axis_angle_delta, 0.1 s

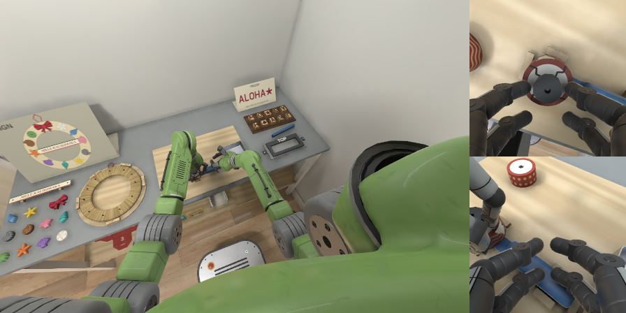R 545 -79 62, 55 47 -69, 65 -76 0, 6, tips 18 -11 147, 18 11 146, -18 10 147, -18 -11 147. L 514 27 63, 0 0 -100, 43 -90 0, 34, tips 18 25 147, 18 -25 147, -18 -25 146, -18 24 146. Base. Camera 96 -24 828, 50 -17 -85, -33 -94 0

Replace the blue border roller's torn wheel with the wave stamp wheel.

right position: -0.2 0.1 -0.5; rotation: -0.14 0.96 0.26 0.3; gripper: 0.6; thumb: 0.0 0.0 0.0; index: 0.0 0.0 0.0; middle: 0.0 0.1 0.1; ring: 0.0 -0.1 0.1
left position: -0.1 0.9 0.0; rotation: 0.00 0.00 -1.00 30.0; gripper: 3.4; thumb: 0.0 0.0 0.0; index: 0.0 0.0 0.0; middle: 0.0 0.0 0.0; ring: 0.0 0.0 0.0
base: 0.0 0.0 0.0
